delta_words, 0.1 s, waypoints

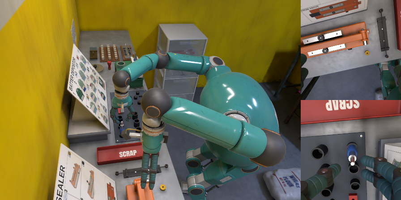R -87 742 757, 1 100 2, -98 1 -18, 30, tips 0 -24 146, 12 23 147, -12 23 147. L 35 561 392, 0 100 0, 8 0 100, 126, tips 0 75 145, 12 -74 147, -12 -74 147. Base. Camera 862, 4 63 78, 100 -7 0

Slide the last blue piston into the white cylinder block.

R down 3 near 2 tipaway 0 open 1t500500500i500501500m500501500 L right 0
